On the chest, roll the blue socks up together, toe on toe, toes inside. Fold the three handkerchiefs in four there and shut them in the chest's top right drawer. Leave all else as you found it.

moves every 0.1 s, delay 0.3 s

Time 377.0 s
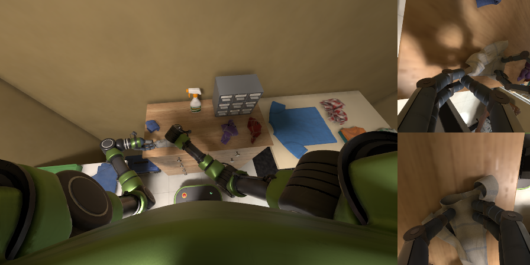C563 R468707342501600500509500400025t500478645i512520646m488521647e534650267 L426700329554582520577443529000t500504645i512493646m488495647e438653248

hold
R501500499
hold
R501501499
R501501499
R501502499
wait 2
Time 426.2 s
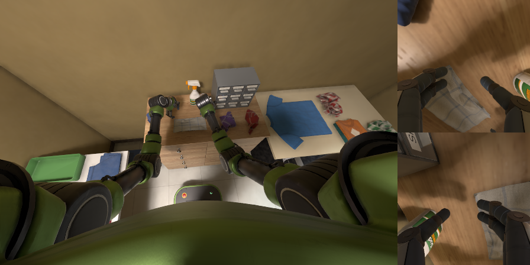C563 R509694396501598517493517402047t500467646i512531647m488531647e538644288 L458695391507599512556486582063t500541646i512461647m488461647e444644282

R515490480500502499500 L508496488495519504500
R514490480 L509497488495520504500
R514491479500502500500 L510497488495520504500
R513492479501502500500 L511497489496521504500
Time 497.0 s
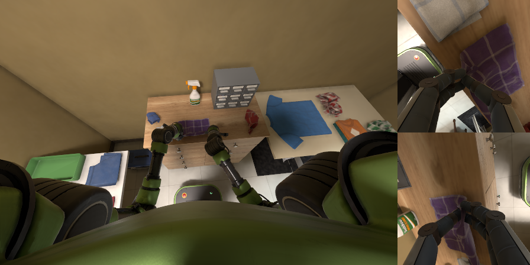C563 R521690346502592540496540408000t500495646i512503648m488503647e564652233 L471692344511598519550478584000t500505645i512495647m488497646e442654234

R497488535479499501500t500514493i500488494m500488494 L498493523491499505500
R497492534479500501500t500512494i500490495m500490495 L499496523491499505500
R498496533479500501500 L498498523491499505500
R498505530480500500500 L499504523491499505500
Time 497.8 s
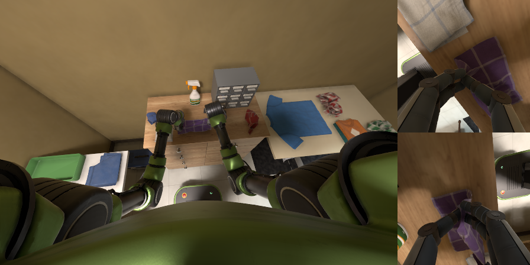C563 R519686366500600497496497400000t500495646i512503647m488503647e547652268 L470690357500600501549499587000t500505645i512495647m488497646e446653257

R498525519486501501500t500522487i500482490m500482490 L499519516495499503500
R498524517487501501500t500523487i500481490m500481490 L499519514
R498524515488501501500 L499519512497500502500
R499523513489501501500 L499519510498500502500
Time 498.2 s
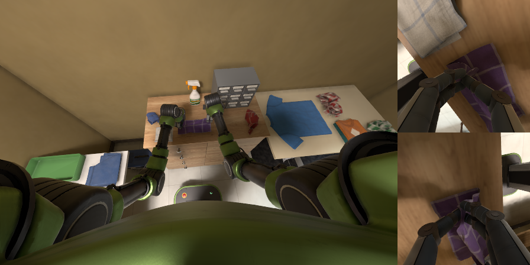C563 R518694373499598479496479402000t500495646i512502648m488503647e543647283 L469695363496600493548508587000t500505645i512495647m488497646e448650266

R499521511491501501500 L499518508498500502500
R499514508494501500500 L499513506
hold
R500502501t500520488i500484491m500483491 L500502500500500500500
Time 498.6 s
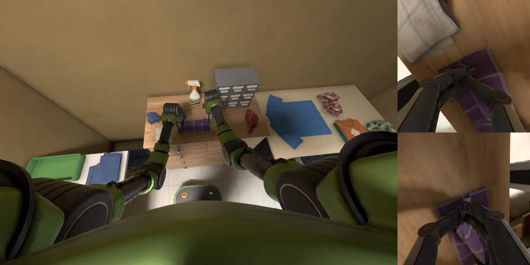C563 R517702378498594466495466406000t500495646i512502647m488503647e541641295 L469702367494599489547513587000t500505645i512495647m488497646e449648272

Rt500515493i500488494m500488494 L500500499
Rt500512494i500490495m500490495
hold
hold
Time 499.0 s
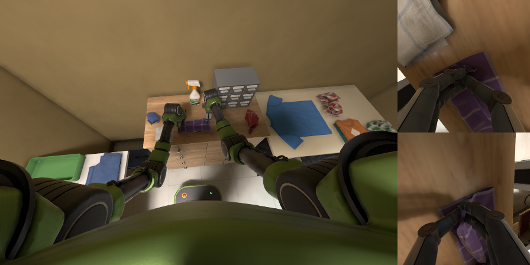C563 R517704379498593462495462408000t500495646i512502647m488503647e540637300 L469704368493599488547514587000t500505645i512495647m488497646e450647274

R500501502506500500500t500510495i500493496m500493496 L501499501506500497500t500483491i500514492m500513493
R500501504513500500500t500499498i500503498m500503498 L502499503511500494500t500496496i500503496m500501497
R500502504519500499500t500488499i500514499m500514499 L501500503516500491500t500511500i500490499m500488500
R500500504521500499500t500484500i500517500m500517500 L501500502518500490500t500516501i500485500m500483501
R500500504522500499500t500485500i500516500m500515500 L500499504517500491500t500518502i500484501m500483501
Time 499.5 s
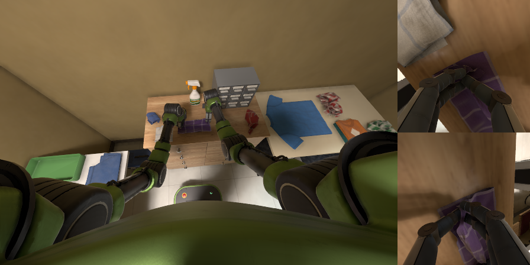C563 R517705379497593463495463407000t500495646i512502647m488503647e540637300 L469705369493599489547513587000t500505645i512495647m488497646e449648274

R500499506522500499500t500492500i500509500m500508500 L500499506515500492500t500509501i500491501m500491501
R500500509522500499500t500497500i500503500m500503500 L500499510510500495500m500497500
R499499511521500499500 L501501512
R499499511520500499500 L501501515t500499500
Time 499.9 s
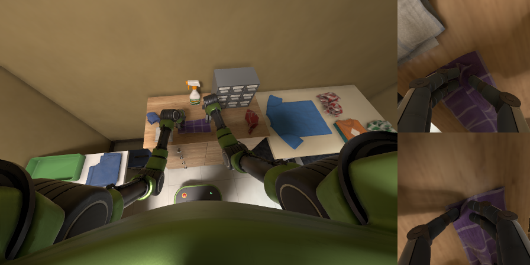C563 R517705381498598480494480402015t500483645i512515646m488516646e541643290 L470705370502600504548495588014t500516645i512485646m488485646e447650266

R499499511517500499500 L500502515
R499500511512500499500 L499502514
R499500511 L499501513
R499501511 L499500513
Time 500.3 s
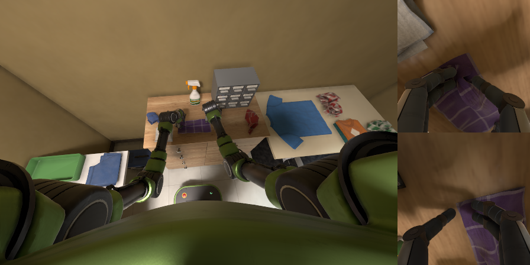C563 R517705386500600506494506400025t500478645i512521646m488521646e543647282 L470705375508599515547483587026t500522645i512479647m488479647e447651265

R499500512 L499500512
R499497511 L499497511
R499494509 L499495509
R499488506 L499488507
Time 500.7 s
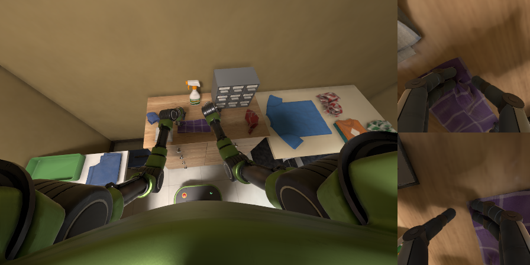C563 R517706390501599516494516402025t500478645i512521646m488521646e543647281 L470706379508599515547483587025t500521645i512479647m488479647e447649270

R499482504 L500482504
R500476502 L500475502
R500473500 L500473500
R500478499 L500479499
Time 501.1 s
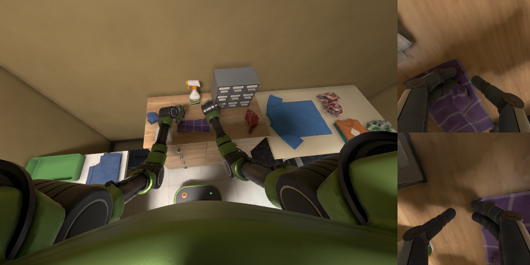C563 R517704393501599517494517402025t500478645i512521646m488521646e542646284 L469704383508599515547483587025t500521645i512479647m488479647e447648273

L500487499
hold
hold
hold
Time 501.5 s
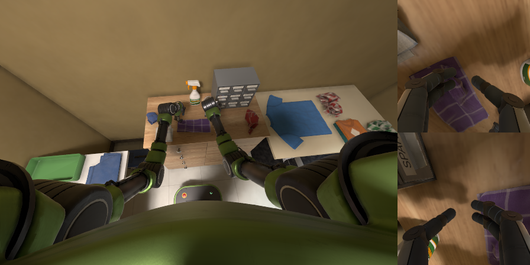C563 R517697394501599517494517402025t500478645i512521646m488521646e542646284 L469697383508599515547483587025t500521645i512479647m488479647e447648273

L501498497500505500500
L501496495499509501500
L501495493498514502500
L502494492497516503500
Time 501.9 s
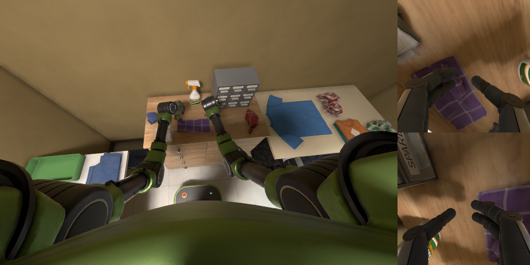C563 R517696394501599517494517402025t500478645i512521646m488521646e542646284 L469696383508599515547483587025t500521645i512479647m488479647e447648274

L502494492496518503500
L503494491496519503500
L503494491496520504500
L503496490496521504500
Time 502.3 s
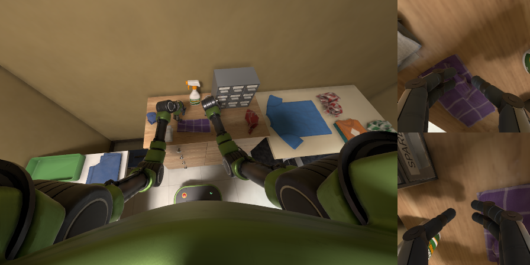C563 R517696394501599517494517402025t500478645i512521646m488521646e542646285 L470695382507599512559486579025t500521645i512479647m488479647e447648274

L503497490496521504500
L503498489497521503500
L504498489497522502500
L505499488498522502500
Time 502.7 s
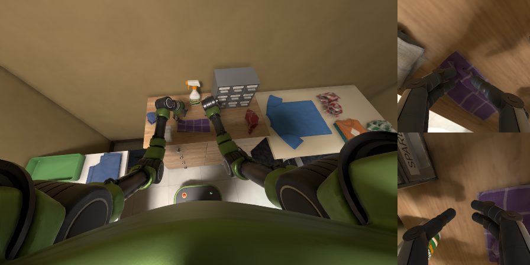C563 R517696394501599517494517402025t500478645i512521646m488521646e542646284 L471693379505600506576492565025t500521645i512479647m488479647e447646277

L505499488499521502500
L505499488499521502500
L505499489499520502500
L505499490499519502500
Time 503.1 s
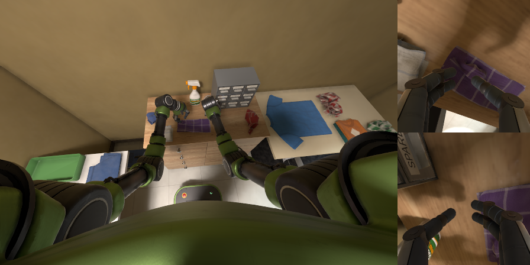C563 R517696394501599517494517402025t500478645i512521646m488521646e542646284 L472693375503600502589496545025t500521645i512479647m488479647e447645280

L505499490499518502500
L505499491499516502500
L504499493499511501500
L502499495
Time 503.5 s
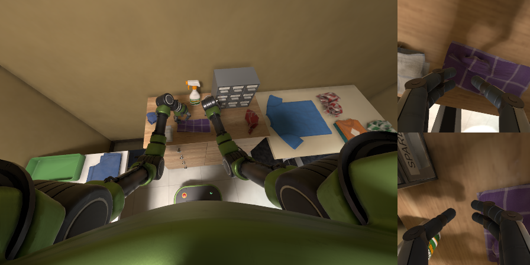C563 R517696394501599517494517402025t500478645i512521646m488521646e542646284 L473693372501600501597499525025t500521645i512479647m488479647e447645281

hold
hold
hold
hold
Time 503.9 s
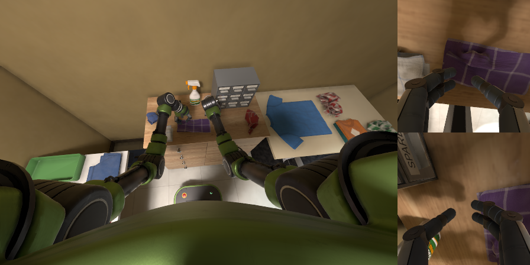C563 R517696394501599517494517402025t500478645i512521646m488521646e542646284 L474693370500600500599500514025t500521645i512479647m488479647e448644282

L500501499500505500500t500509500i500491500m500491500
L500502500500510500500t500517500i500483500m500483500
L501503501500515500500t500522500i500478500m500478500
L501504501500517500500i500484500
L502506502500519500500
L502508502500520500500
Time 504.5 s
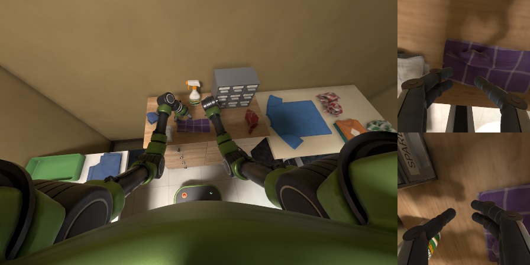C563 R517696394501599517494517402025t500478645i512521646m488521646e542646284 L474693370500600500600500509040t500529645i512472647m488472647e448644282

L503510503500521500500
L504511504500521500500
L507513506500521500500
L510514507500521500500
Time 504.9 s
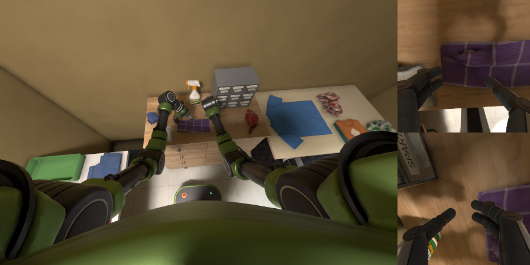C563 R517696394501599517494517402025t500478645i512521646m488521646e542646284 L475695371500600500599500490071t500545645i512457647m488457647e448642286

L511516506500519499500
L509518504500516500500
L505519502500510500500
L502519501
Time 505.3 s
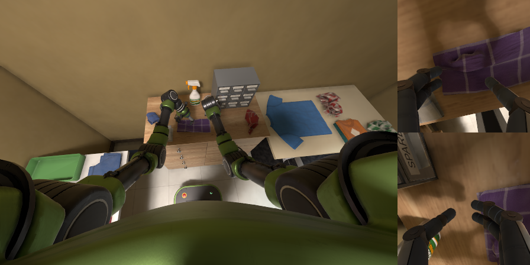C563 R517696394501599517494517402025t500478645i512521646m488521646e542646284 L476699373500600500595500467072t500545645i512456647m488456647e450638293

L501514499
hold
hold
hold
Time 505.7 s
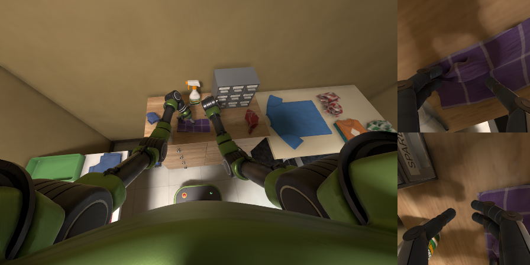C563 R516696394501599517494517402025t500478645i512521646m488521646e542646284 L479706374500600500589500454072t500545645i512456647m488456647e451634298

hold
hold
hold
L500500499
hold
L500501499
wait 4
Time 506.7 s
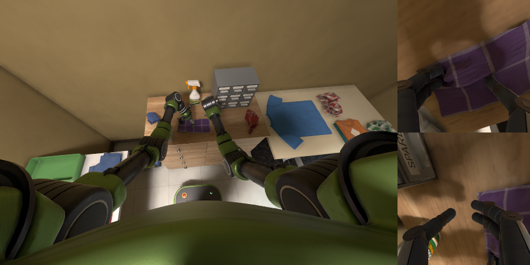C563 R517696394501599517494517402025t500478645i512521646m488521646e542646284 L479708375500600500589500454072t500545645i512456647m488456647e452634299

L499500499t500508500i500491500m500491500
L497500500t500513500i500484499m500484499
L496500500i500482499m500483499
L495500501i500486499m500486499
L496499501i500492499
L496499501
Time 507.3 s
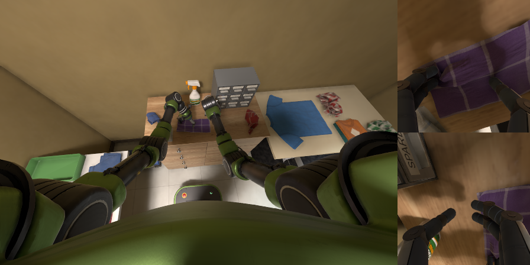C563 R516696394501599517494517402025t500478645i512521646m488521646e542646284 L478708375500600500589500454091t500554645i512446647m488446646e451634299

L496499501t500497500i500500501m500500501
L496499501t500488501i500511502m500511502
L496499501t500479500i500519502m500519502
Lt500477499i500521501m500522501
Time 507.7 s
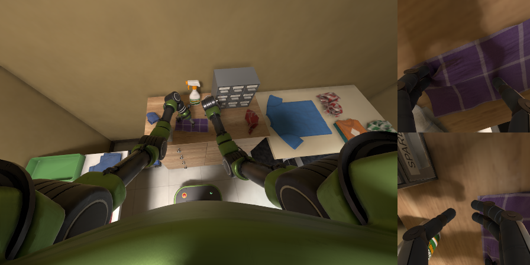C563 R517696394501599517494517402025t500478645i512521646m488521646e542646284 L477708375500600500589500454105t500557645i512436646m488436646e451633299

L498500499t500486498m500516500
Lt500492499i500512499m500513499
Lt500518501i500494499m500494499
Lt500525501i500483499m500483499
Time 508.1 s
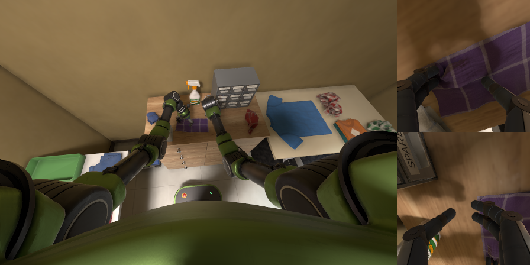C563 R517696394501599517494517402025t500478645i512521646m488521646e542646284 L476708376500600500589500454066t500536645i512453647m488453648e451633300

Li500479499m500480499
Li500483498m500483498
Li500490498
Lt500502500i500498500m500496500
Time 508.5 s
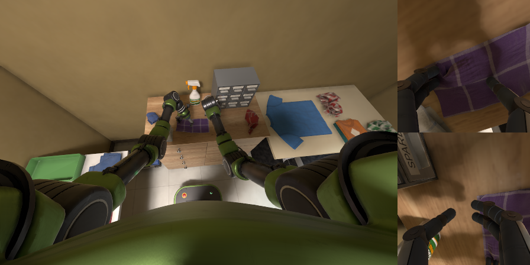C563 R516696394501599517494517402025t500478645i512521646m488521646e542646284 L476708376500600500589500454086t500551646i512448647m488448647e450633300

Li500505501m500504501
L500495499i500507501m500507501
L500487499
L501482498500501500500
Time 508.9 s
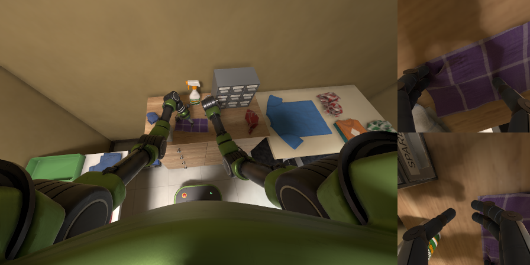C563 R517696394501599517494517402025t500478645i512521646m488521646e542646284 L476708376500600500589500454105t500558646i512436645m488436646e451633300

L504481498501502500500
L509484496500503500500
L517488493500503500500
L525491491500504500500
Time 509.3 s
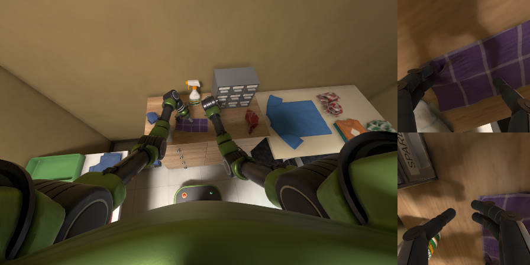C563 R517696394501599517494517402025t500478645i512521646m488521646e542646284 L476705376500600500589500454099t500558646i512442646m488442646e450633299

L531494489500504499500
L530496489
L520498492500502500500
L510499496500501500500
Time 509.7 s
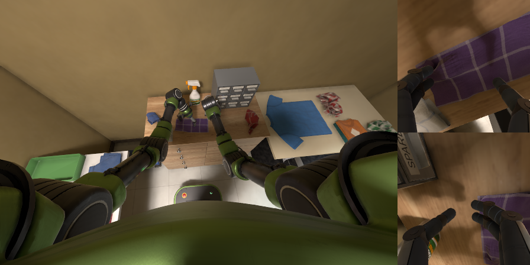C563 R517696394501599517494517402025t500478645i512521646m488521646e542646284 L481701374500600500587500451099t500558646i512442646m488442646e452634298

L503499498
hold
hold
hold
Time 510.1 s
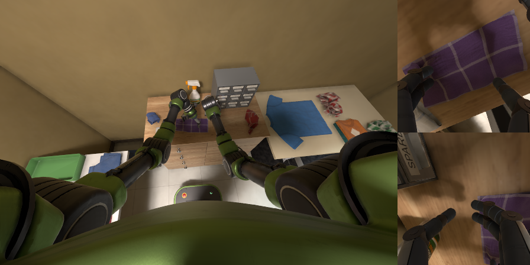C563 R516696394501599517494517402025t500478645i512521646m488521646e542646284 L487700372500600500586500449099t500558646i512442646m488442646e455635297

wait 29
R504494491501501500500t500496500i500504500m500504500 L499501499500501500500
R509490483502501500500t500488500i500513500m500512500 L498502499
R513486474503502500500i500512500m500512500 L497503499500502500500
R515483470503502500500 L497504499500503500500
R516483467503502500500 L497504499500503500500
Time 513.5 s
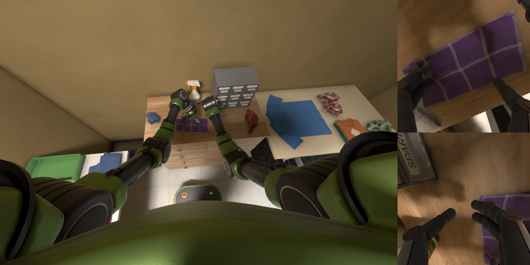C563 R517696393501599517494517402027t500477645i512521646m488521646e542646284 L488701372500600500586500449099t500558646i512442646m488442646e455635297

R516484465503502500500 L498505499500503500500
R517487463503502499500 L498505499501503500500
R516488461503503499500 L498506499501503500500
R516491459505502499500 L498506498500503500500
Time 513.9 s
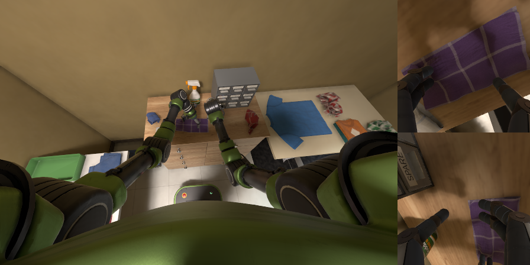C563 R521691385501598520492520402049t500466645i512533647m488533646e545650275 L487702372500600500584499446099t500558646i512442646m488442646e455634298

R515493458507501499500 L499506498
R515495458509501499500 L499505499500502500500
R514496459510500499500 L500505499
R513497460510500499500 L500505499
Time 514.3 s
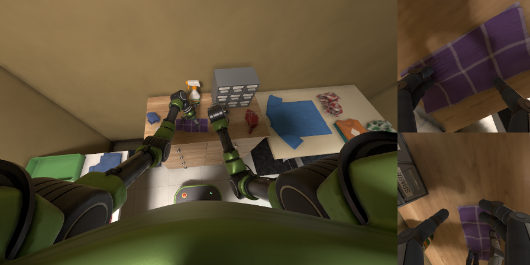C563 R525688375502597523490523403050t500466645i512533647m488533646e549653262 L486704372501600500583500444099t500558646i512442646m488442646e455633298

R512497461510500499500 L500505499
R511498463509500499500 L500505499500501500500
R509499466509500499500 L500504500
R506499476
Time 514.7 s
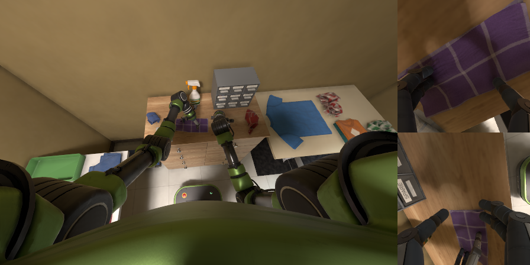C563 R531686361503594533490534406050t500466645i512533647m488533646e555654245 L486706372501600500582500442099t500558646i512442646m488442646e455633299

hold
R501499494
L499500499
hold
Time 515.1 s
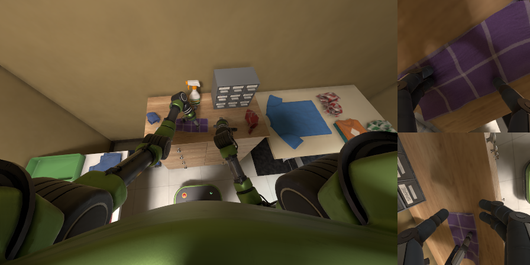C563 R534685351504591542490543410050t500466645i512533647m488533646e560652231 L486707373501600500581500441099t500558646i512442646m488442646e455632300

hold
hold
hold
L500499498
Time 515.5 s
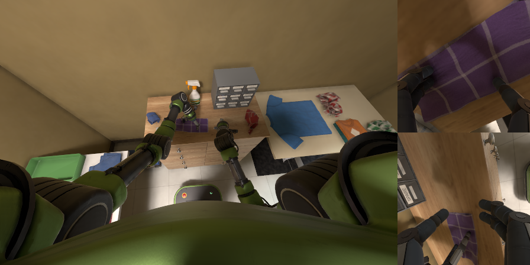C563 R534685349504590543490543410050t500466645i512533647m488533646e561651229 L486708373501600500581500441099t500558646i512442646m488442646e455632300

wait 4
L500500499
L500501499
L500502499
L500503499
R500500499
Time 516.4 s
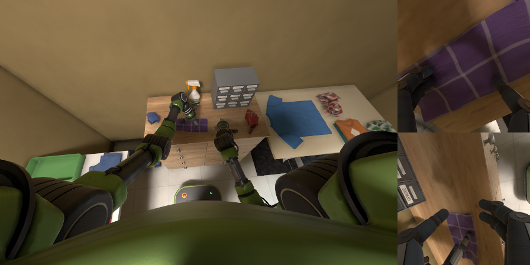C563 R534685349504590543490543410050t500466645i512533647m488533646e561652229 L486708372501600500581500441099t500558646i512442646m488442646e455632300

L499503498i500501501
Lm500501501
hold
hold
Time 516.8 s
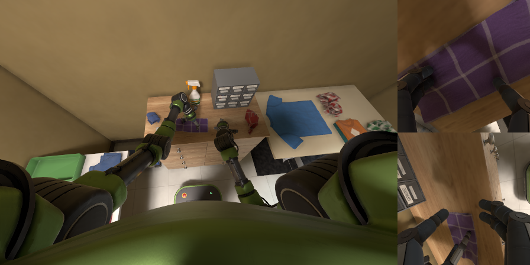C563 R534685350504590543490543410050t500466645i512533647m488533646e561652230 L486708373500600500581500441099t500558646i512442646m488442646e455632301

L500503498499496499500
L500503498499492499500m500502500
L500503497499488499500i500501501
L499503496499485499500
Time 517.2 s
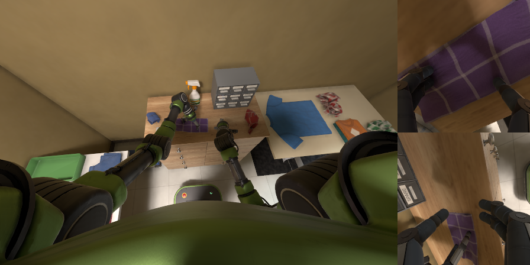C563 R534686350504590543490543410050t500466645i512533647m488533646e561652230 L486708373500600501581501441099t500558646i512443647m488442647e455632300

L499503495499484499500t500499500
L499503494499483499500i500502500
L500503494498483499500i500503500
L500503494499482499500
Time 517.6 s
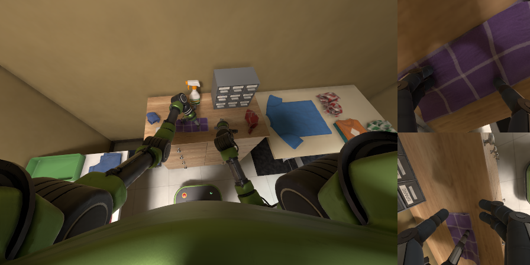C563 R534686350504590543490543410050t500466645i512533647m488533646e561652230 L486708373500600501588501452099t500558646i512442647m488443647e455634298

L500502494499482499500
L500503493499481499500
L500502493499481498500
L500503493499480498500
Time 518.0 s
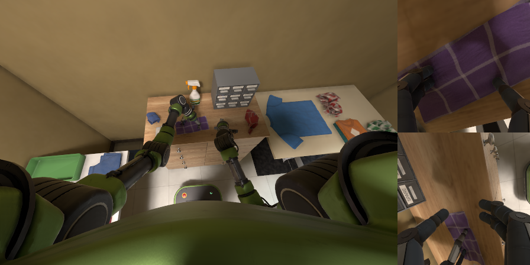C563 R534686350504590543490543410050t500466645i512533647m488533646e561652230 L486708372500600501595501468097t500558646i512443646m488443646e454637294

L500503492499480499500t500501500
L500503492500480499500i500502501
L501503492500480499500
L501503492500480499500
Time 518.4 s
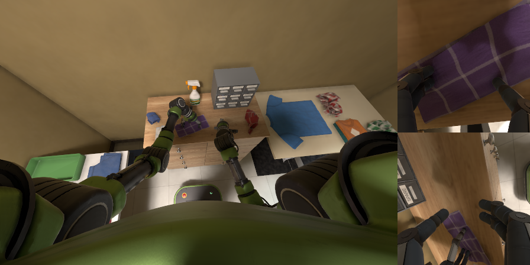C563 R534686350504590543490543410050t500466645i512533647m488533646e561652230 L487708370500600500599500488097t500558646i512443646m488443646e453640289

L501503491499479499500
L501503491499479498500m500501501
L501503491500479498500
L501503491500479498500
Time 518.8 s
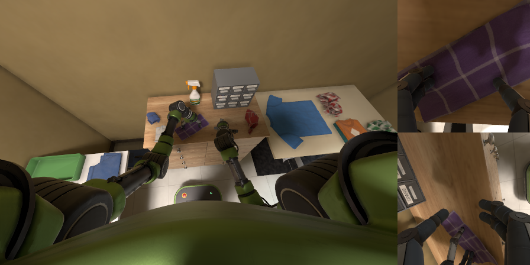C563 R534686350504590543490543410050t500466645i512533647m488533646e561652230 L487708369499600501600501509098t500558646i512443647m488443646e452644283

L501503491500479499500
L501503491500479499500
L501503492500480499500
L501503492500480498500i500501501
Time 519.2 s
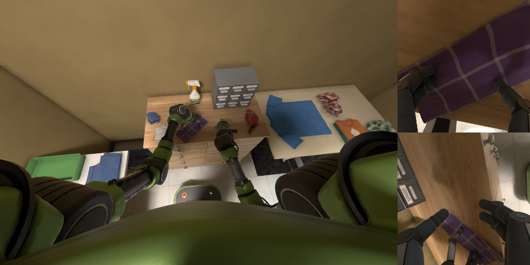C563 R534686350504590543490543410050t500466645i512533647m488533646e561652230 L487708367500600500595500531098t500558646i512443647m488443647e452646278

L501503492500480498500
L501503491500480498500
L501503491501481499500i500501500m500501500
L501503491501482499500
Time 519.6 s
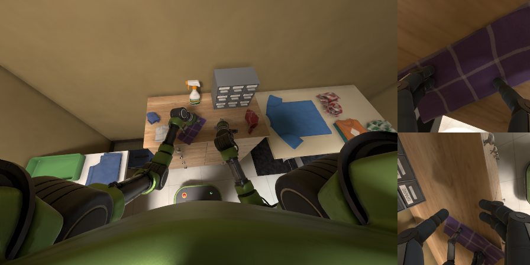C563 R534686350504590543490543410050t500466645i512533647m488533646e561652230 L488708365500600500586500550098t500558646i512443647m488443647e451648273

L501503491501482499500
L501503492500483499500
L501503492500483499500
L501503492500484499500i500499500
